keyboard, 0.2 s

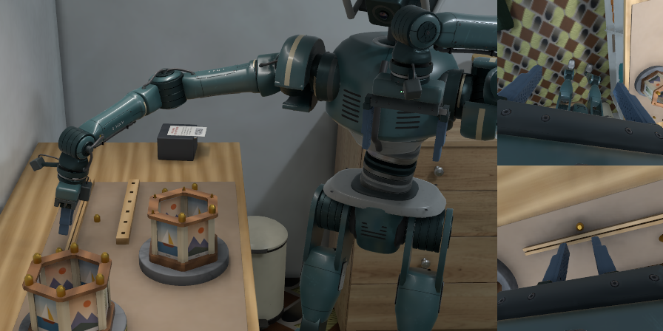R -402 843 1482, -19 98 -1, -2 0 100, 36. L 272 495 1159, 0 100 0, -93 0 38, 110. Base. Camera 934, 1 42 91, 100 -2 0

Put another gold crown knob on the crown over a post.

R> a16 f23 w2 q1
